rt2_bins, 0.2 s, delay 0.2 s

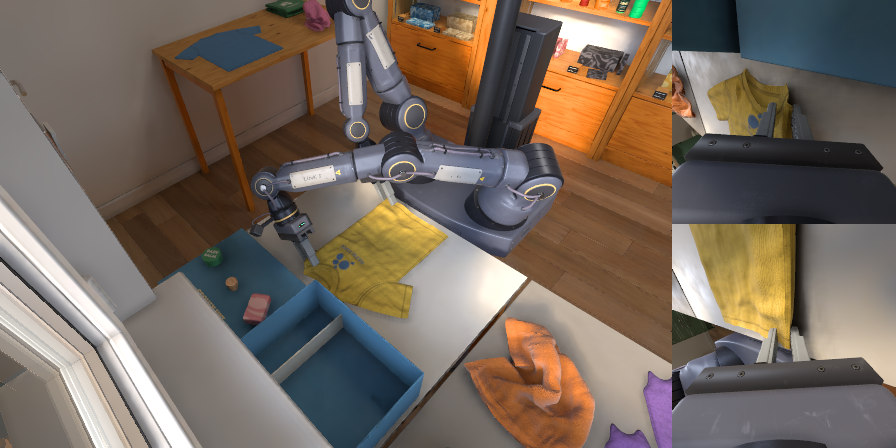R 242 -91 23, 0 57 -82, 0 -82 -57, 18. L 542 -91 23, 0 57 -82, 0 -82 -57, 22. Base. Camera 899 440 814, -45 -53 -72, -72 69 -6

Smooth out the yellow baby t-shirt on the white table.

0 128 127 130 125 128 128 205 128 127 130 125 128 128 205 128 128 128
